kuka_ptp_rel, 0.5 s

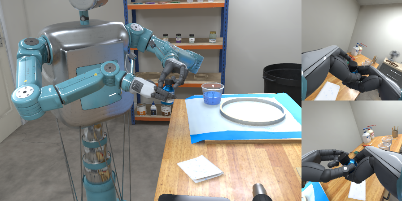R joints 71 26 -72 111 17 -59 132, 542 52 277, 30 85 -44, 94 -33 1, 17, tips 10 22 123, 18 60 125, 6 46 61. L joints 61 40 -55 122 23 -58 114, 538 46 315, 36 -81 -47, -93 -32 -16, 27, tips 16 -18 124, 15 -75 125, 6 -44 75. Torso joints 396. Camera 1312 -590 660, -75 54 -37, 60 80 -4

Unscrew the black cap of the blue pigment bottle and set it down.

R: PTP_REL {A1 6.44, A2 5.04, A3 -4.85, A4 -8.00, A5 24.81, A6 23.08, A7 -18.30}
R: GRIP(1.6)
L: PTP_REL {A1 7.03, A2 6.09, A3 -2.40, A4 -7.92, A5 28.41, A6 15.38, A7 -18.25}
L: GRIP(26.0)
